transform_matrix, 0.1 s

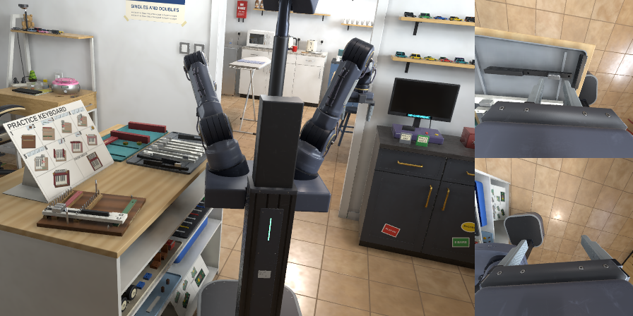R 286 -427 1108, 0 0 -100, 0 -100 0, 110. L 575 230 923, -2 -4 -100, -28 -96 4, 38. Base. Camera -1444 238 1544, 93 -8 -35, -6 -100 8
right matrix: 1.000 0.000 -0.002 0.286 0.000 -1.000 0.001 -0.427 -0.002 -0.001 -1.000 1.108; gripper: 0.110
left matrix: 0.959 -0.281 -0.023 0.575 -0.282 -0.959 -0.035 0.230 -0.012 0.040 -0.999 0.923; gripper: 0.038
base: 0.000 0.000 0.000

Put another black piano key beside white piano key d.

right matrix: 1.000 0.000 -0.001 0.287 0.000 -1.000 0.001 -0.427 -0.001 -0.001 -1.000 1.108
left matrix: 0.959 -0.281 -0.023 0.574 -0.281 -0.959 -0.034 0.231 -0.012 0.039 -0.999 0.919
